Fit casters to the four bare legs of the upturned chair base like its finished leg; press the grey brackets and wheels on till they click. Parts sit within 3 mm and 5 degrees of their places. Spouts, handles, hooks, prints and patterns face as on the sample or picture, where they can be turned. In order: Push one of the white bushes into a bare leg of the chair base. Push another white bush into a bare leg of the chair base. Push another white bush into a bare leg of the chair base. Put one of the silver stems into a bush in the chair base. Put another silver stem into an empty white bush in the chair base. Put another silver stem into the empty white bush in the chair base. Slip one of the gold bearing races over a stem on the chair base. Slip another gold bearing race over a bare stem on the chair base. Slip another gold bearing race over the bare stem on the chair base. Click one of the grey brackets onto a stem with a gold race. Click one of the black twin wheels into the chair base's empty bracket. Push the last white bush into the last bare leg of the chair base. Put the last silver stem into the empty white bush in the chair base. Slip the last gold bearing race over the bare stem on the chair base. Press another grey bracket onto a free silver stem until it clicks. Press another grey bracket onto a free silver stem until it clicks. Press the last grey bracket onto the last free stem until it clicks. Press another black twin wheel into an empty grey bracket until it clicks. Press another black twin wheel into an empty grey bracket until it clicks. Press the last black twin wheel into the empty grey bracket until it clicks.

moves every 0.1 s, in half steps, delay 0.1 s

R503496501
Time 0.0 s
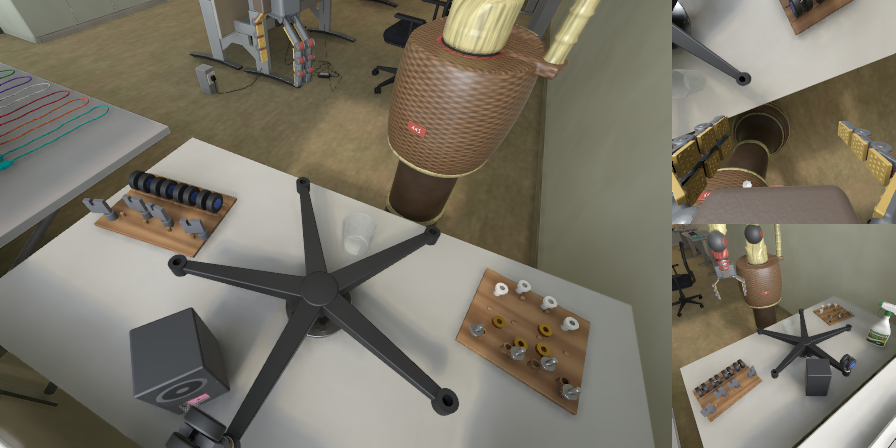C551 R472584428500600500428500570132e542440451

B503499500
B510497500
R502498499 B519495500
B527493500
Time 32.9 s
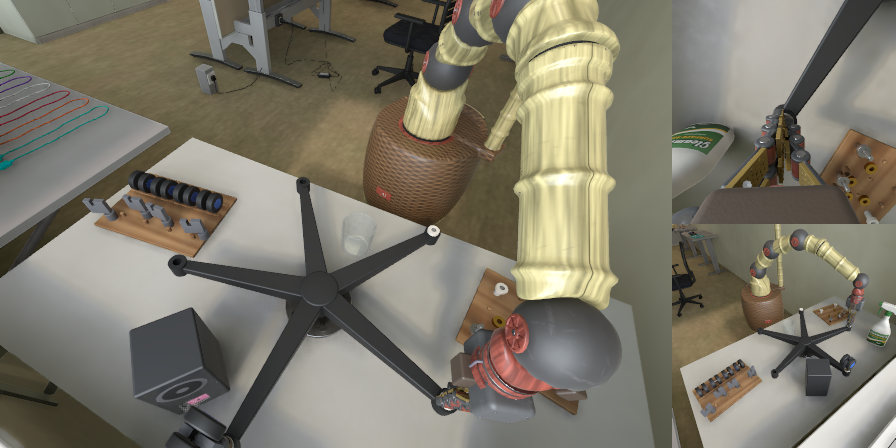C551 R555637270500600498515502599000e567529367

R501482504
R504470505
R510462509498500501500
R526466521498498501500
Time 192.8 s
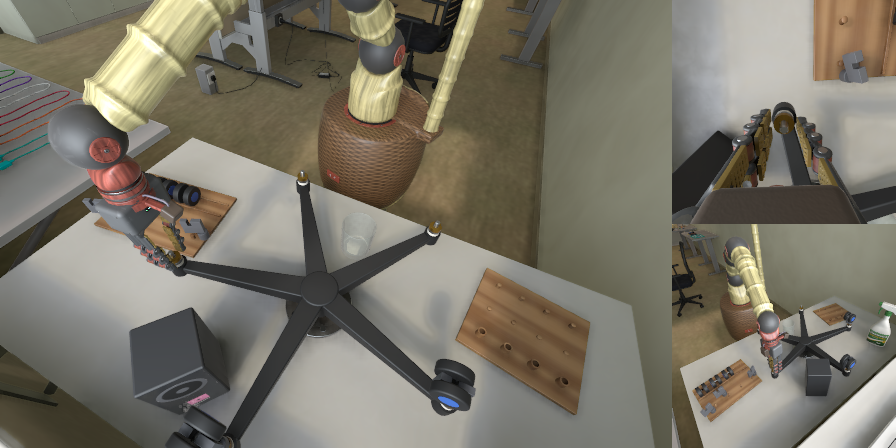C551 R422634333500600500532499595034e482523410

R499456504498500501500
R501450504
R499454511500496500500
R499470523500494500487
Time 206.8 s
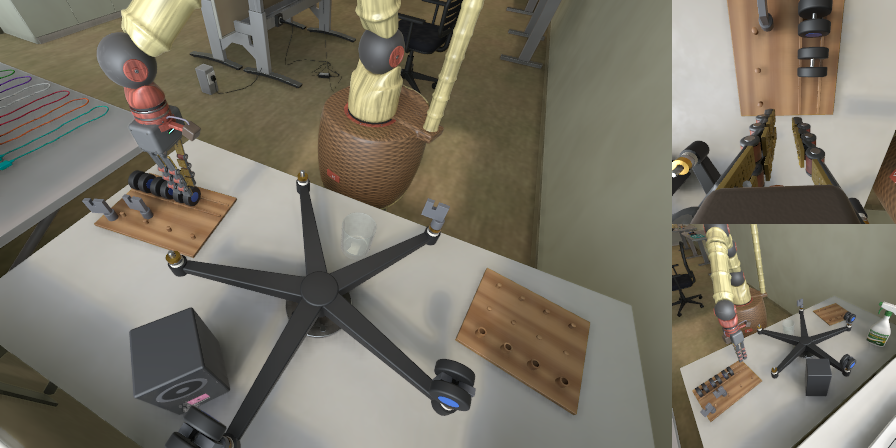C551 R410632380501600500527500596022e478509435

R374530515499496503500
R383532516501496502500
R403532514501496502500
R429532509
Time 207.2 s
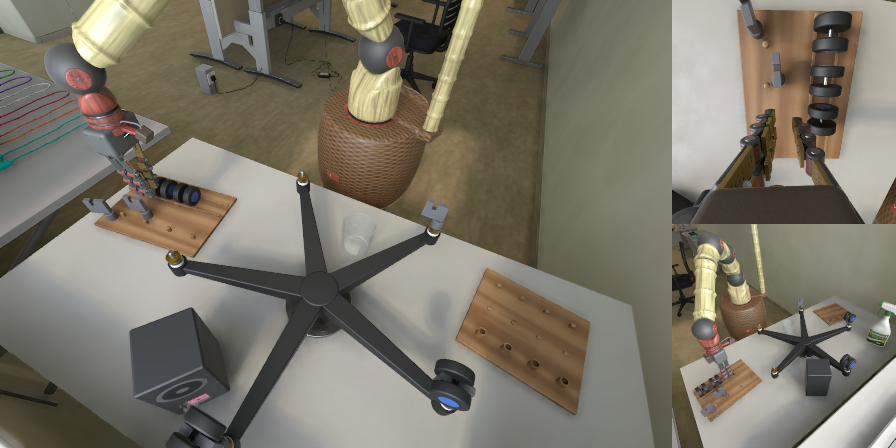C551 R383639384501600500524499597022e463523434

R459526503499498503500
R483518499
R497508499
hold
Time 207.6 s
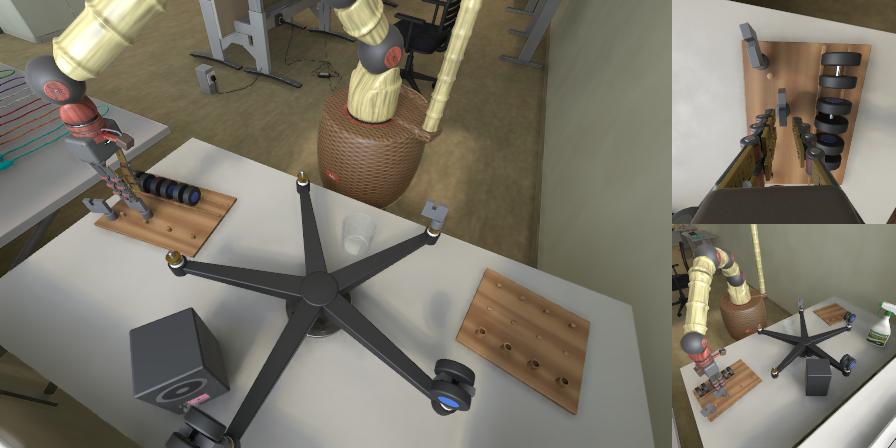C551 R377644385501600500523500597022e458528433

R502496499
hold
hold
hold
hold
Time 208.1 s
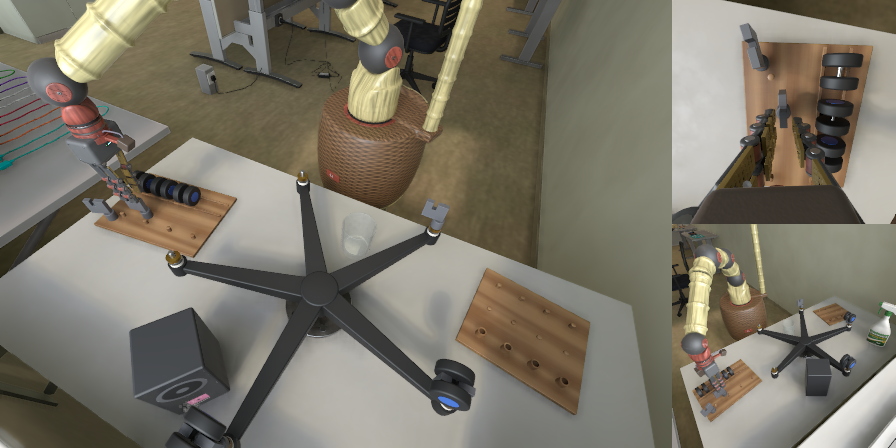C551 R377644385500600500523500597022e458528433

R506496498
hold
hold
hold
R500504500
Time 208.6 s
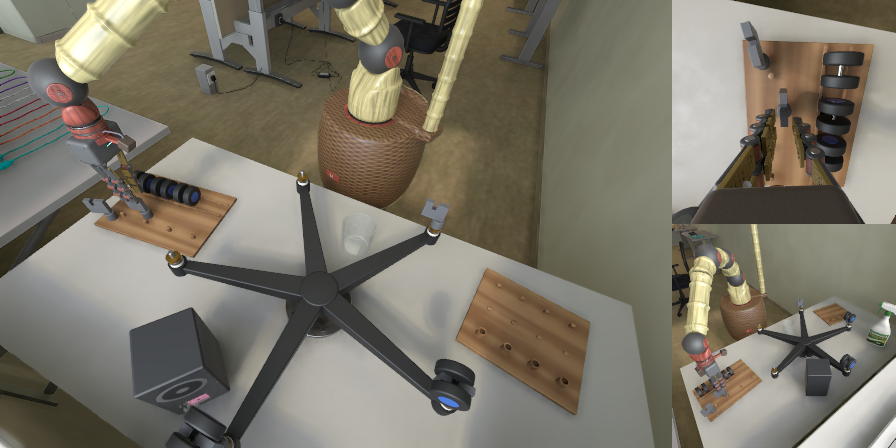C551 R377644384500600500523500597022e459528433

R500512500
R501528502500498500500
R501538502
R503544501
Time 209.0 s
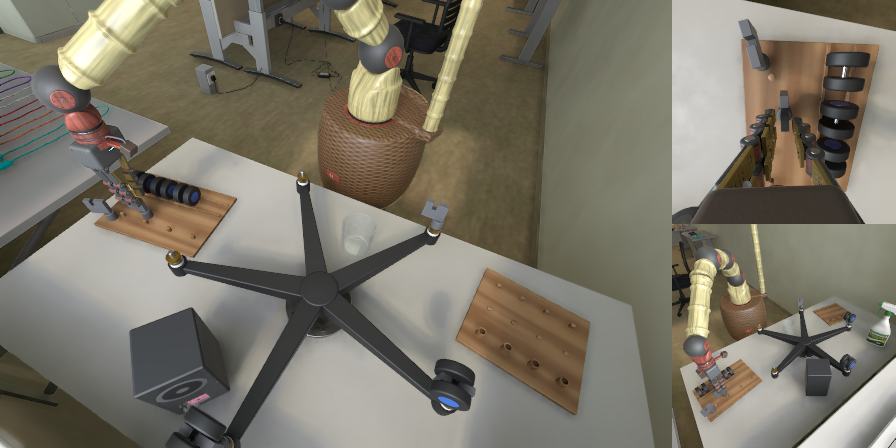C551 R377650384500600500522500597022e457531432

R503542501
R504530501
R503516501
hold
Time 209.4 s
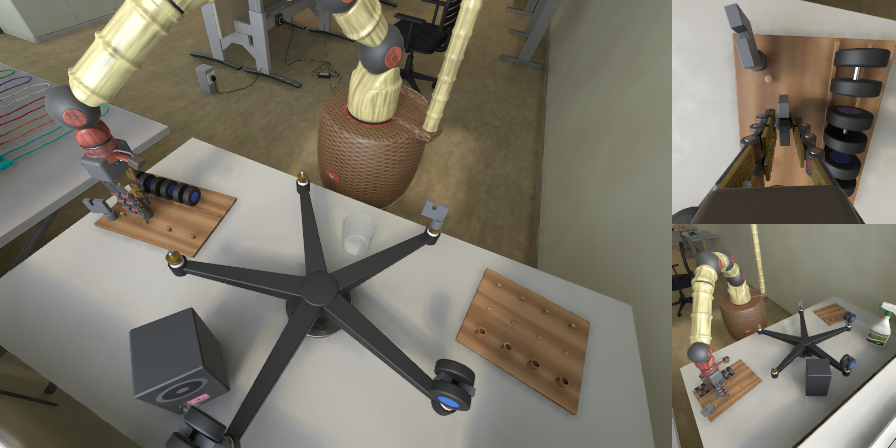C551 R377657384500600500522500597022e455535431

hold
R503496501500500500478
hold
hold
hold
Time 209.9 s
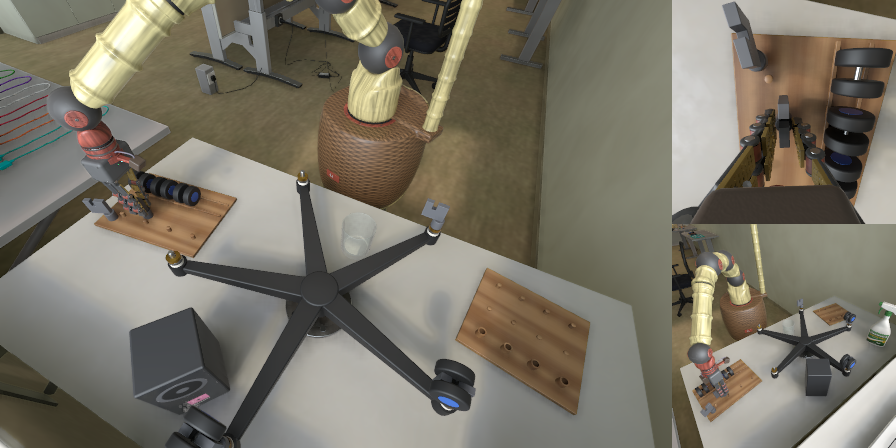C551 R377657384500600500522500597020e455535431

hold
hold
hold
hold
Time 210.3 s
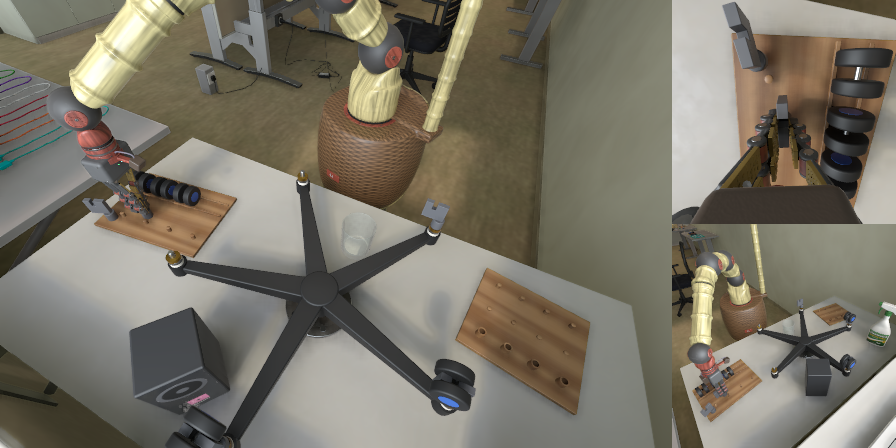C551 R377657384500600500522500597011e455535431

hold
hold
R503474501
R503456501
R502448499
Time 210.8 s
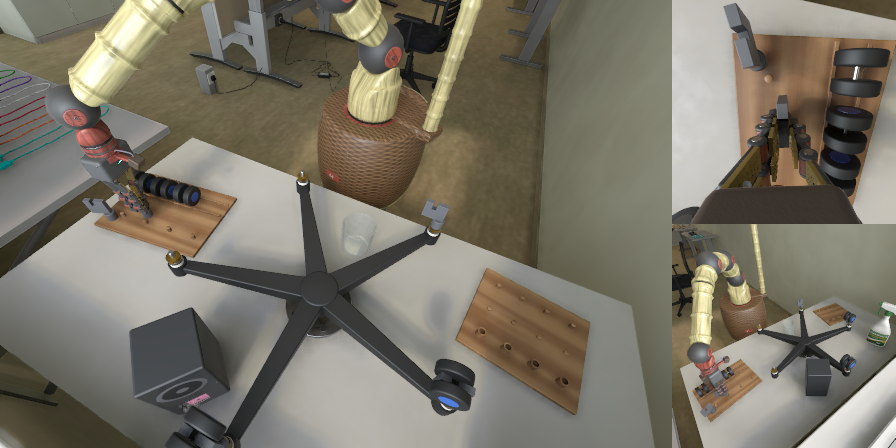C551 R376653384500600500522500597011e456533432

R507458502
R518456502500502500500
R534448506
R559438507500504500500
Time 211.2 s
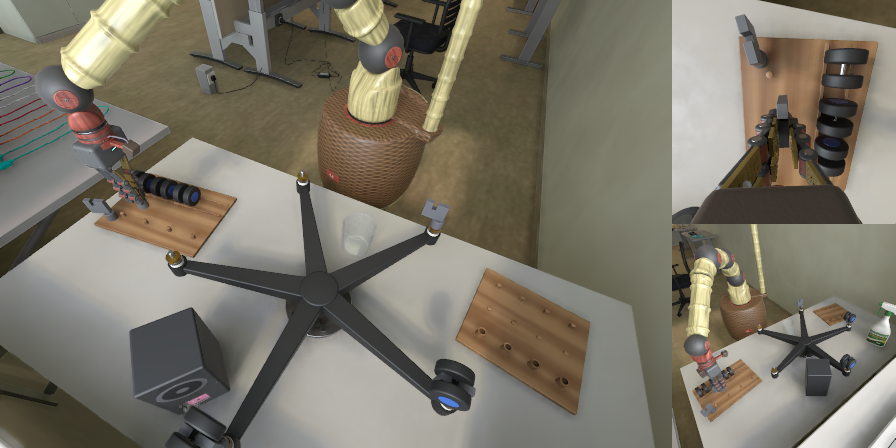C551 R380644385500600500523500597011e460526434

R584438512500504500500
R604444515500506500500
R618454517501506497500
R624462517501508497500
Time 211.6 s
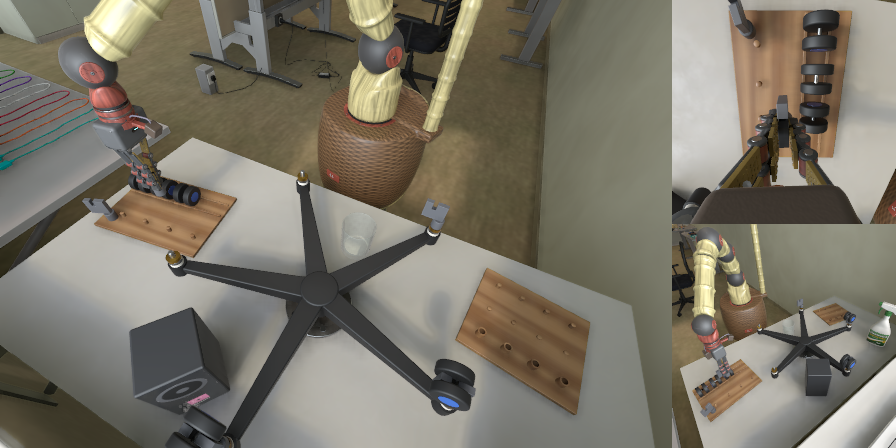C551 R399634388499600499527501596011e475510438

R624464517501508497500
R623466520501508497500
R625466519501508497500
R625468519501508497500
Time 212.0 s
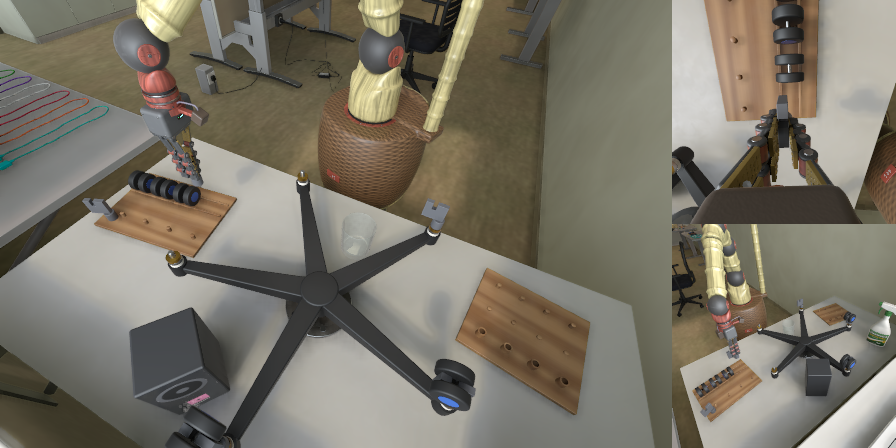C551 R427627392499600500533501594011e493498445

R625468519501506497500
R625468519499506498500
R625470519499508498500
R625472519501508497500
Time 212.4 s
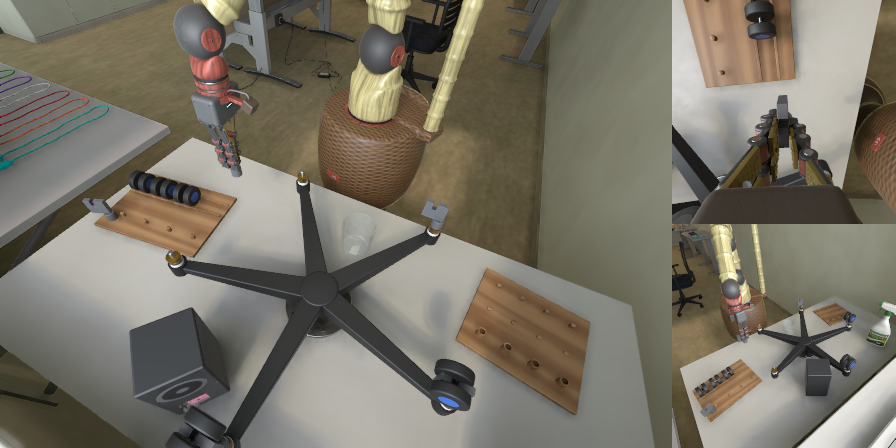C551 R449622395498600499537501593011e511489453

R623474520501508496500
R616480518501508496500
R605488517
R583498514499504498500
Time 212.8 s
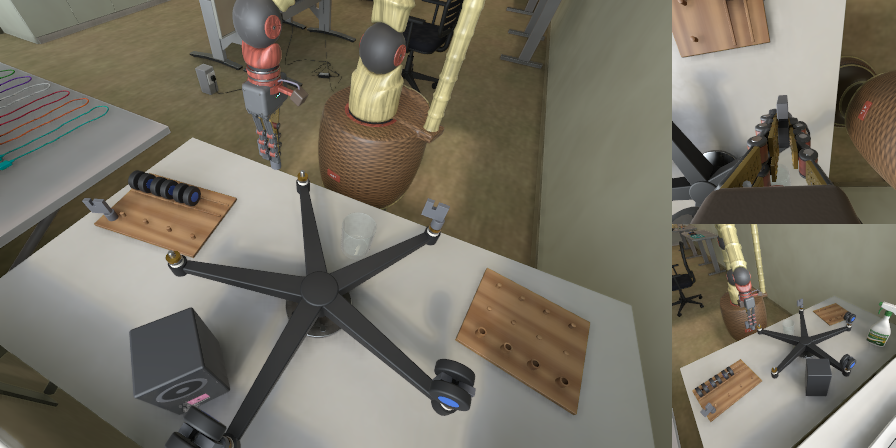C551 R475618399499600500542500591011e525485463

R561504511499504498500
R534508507
R514508504
R503506501
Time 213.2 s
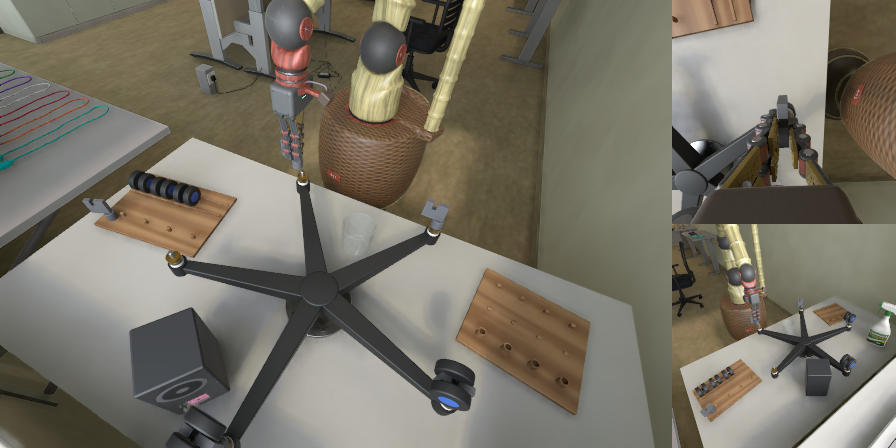C551 R481620399500600500543500590011e528484466

hold
hold
R501496504
hold
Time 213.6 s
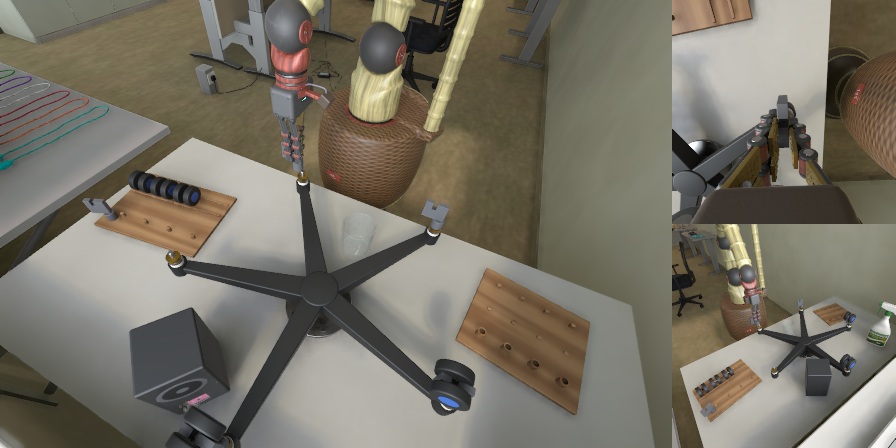C551 R482620399500600500543500590011e528484466

hold
hold
R497498505
hold
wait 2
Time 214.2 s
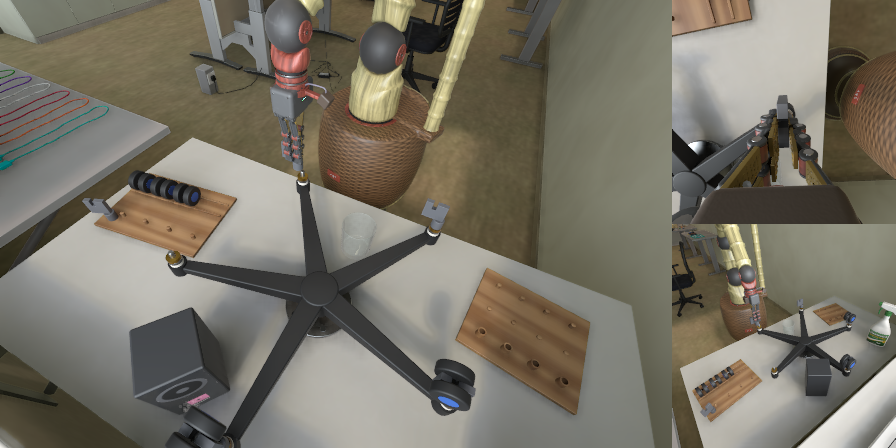C551 R481620400500600500543500590011e528485466

R508498499
R515502499501500502500
R516504499
R511506501
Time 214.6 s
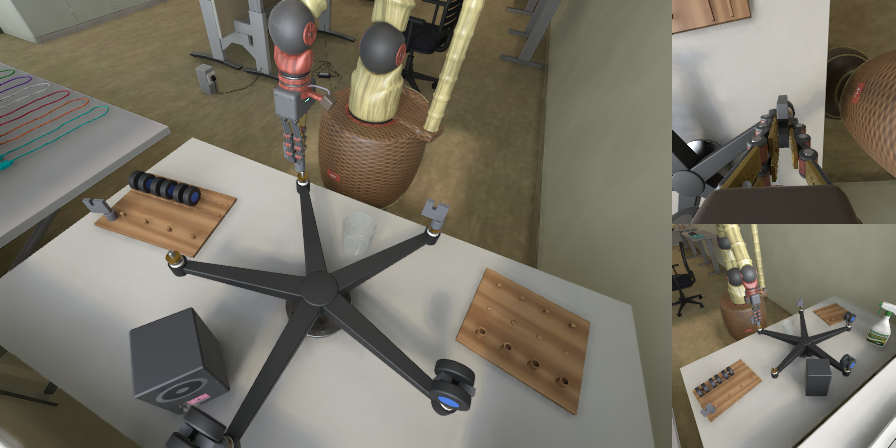C551 R483621399499600500543500590011e528485465

R504504501
R501506502
R501508502
R501512504
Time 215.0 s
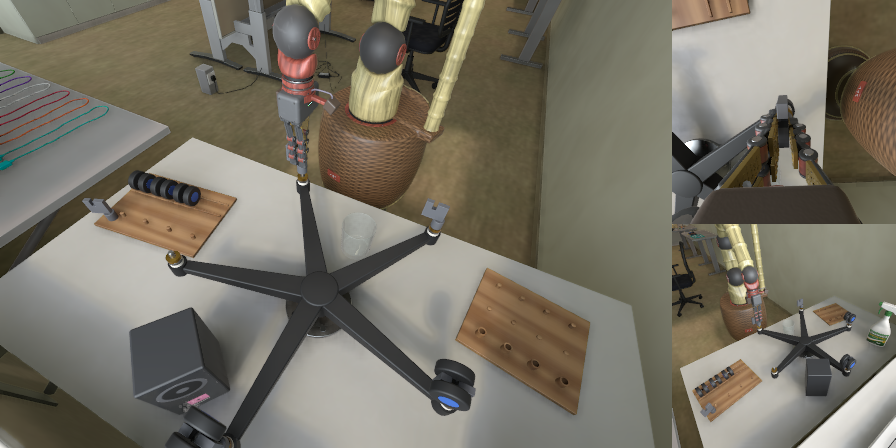C551 R484624399499600500543500590011e527485464

R501508504
R499502504
hold
hold
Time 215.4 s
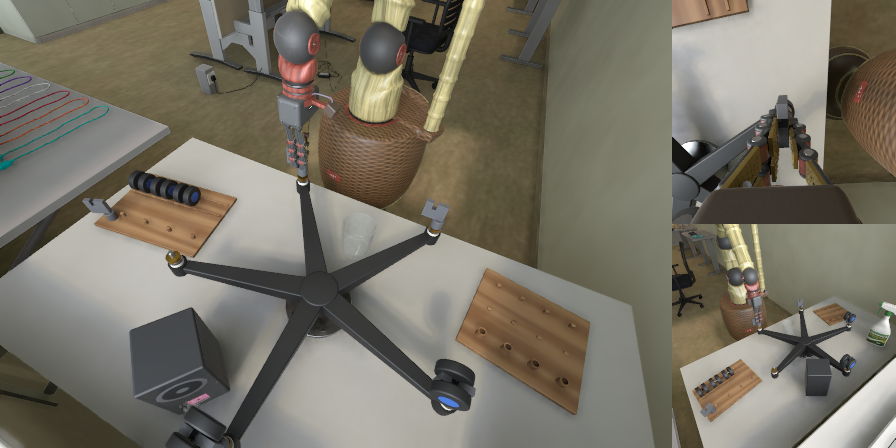C551 R484625399499600500543500590011e527485464

hold
R501504502
R501510502
R501512504
R501512504
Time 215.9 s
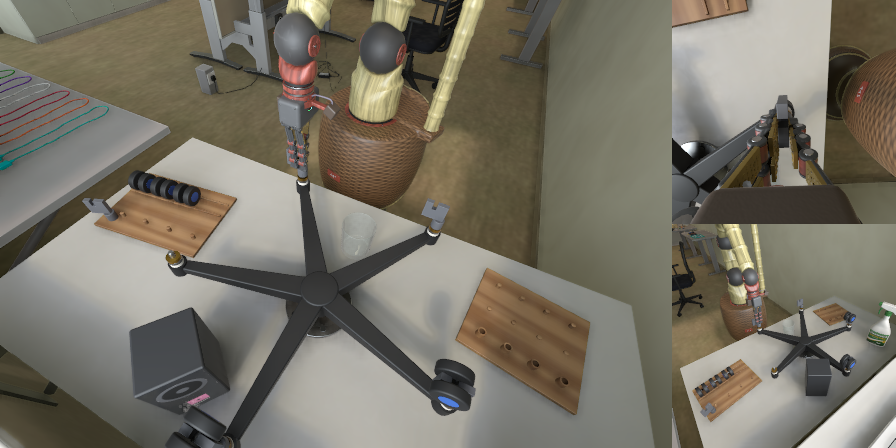C551 R484626399499600500543500590011e526486463

R502514506
R503518508
R503524508
R505526509
